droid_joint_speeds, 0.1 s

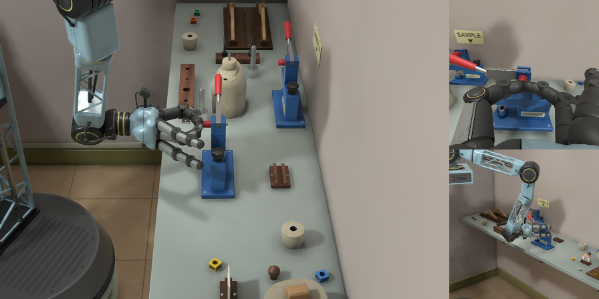R joints 23 99 7 105 -47 -100 68, 653 32 163, 92 39 -2, 39 -92 0, 0, tips 0 -12 157, 30 118 162, 0 7 159, -30 119 161. Torso joints 863. Base. Camera 1201 -1219 1136, -29 74 -61, 93 37 1

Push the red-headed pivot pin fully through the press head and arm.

[-0.02, -0.01, 0.03, 0.00, 0.02, 0.03, 0.00, 1.00, 0.000, 0.063, -0.046, 0.000, -0.022, 0.017, 0.000, -0.095, -0.087, 0.000, -0.017, 0.016, 0.000, 0.000, 0.000, 0.00]
